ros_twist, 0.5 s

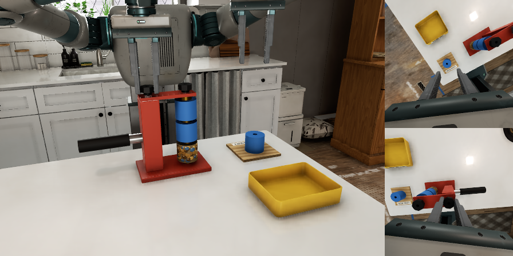R 570 -61 226, 0 0 -100, -14 -99 0, 32. L 540 223 277, 0 0 -100, -29 -96 0, 52. Base. Camera 1287 -101 388, -92 19 -35, 21 98 -2

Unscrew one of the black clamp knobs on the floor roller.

right_twist: {linear: {x: 0.000, y: -0.001, z: 0.001}, angular: {x: 0.00, y: 0.00, z: 1.67}}
right_gripper: {position: 0.023}
left_twist: {linear: {x: 0.000, y: 0.000, z: 0.000}, angular: {x: 0.00, y: 0.00, z: 0.00}}
left_gripper: {position: 0.052}
cmd_vel: {linear: {x: 0.000, y: 0.000}, angular: {z: 0.000}}
